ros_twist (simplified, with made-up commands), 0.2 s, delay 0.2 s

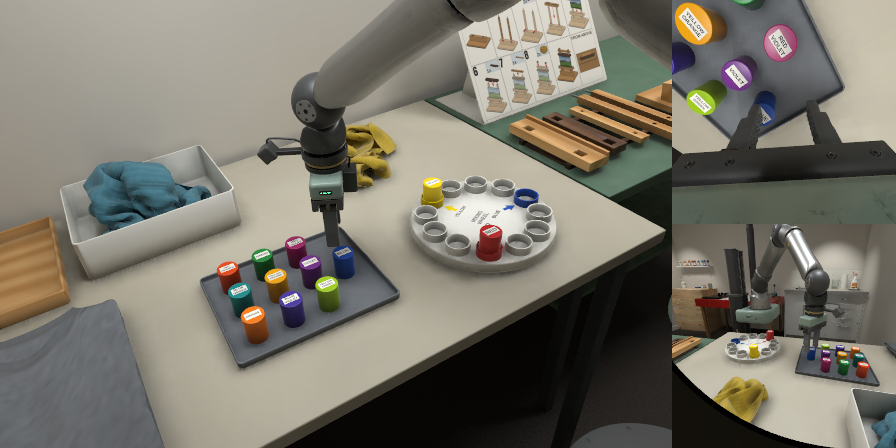R 423 -477 838, 0 0 -100, -50 -86 0, 50. Base. Camera 715 156 1361, -34 -73 -60, -87 48 -9

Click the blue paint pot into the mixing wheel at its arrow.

twist: {linear: {x: 0.001, y: 0.028, z: -0.081}, angular: {x: 0.00, y: 0.00, z: 0.00}}
gripper: {position: 0.050}
cmd_vel: {linear: {x: 0.000, y: 0.000}, angular: {z: 0.00}}
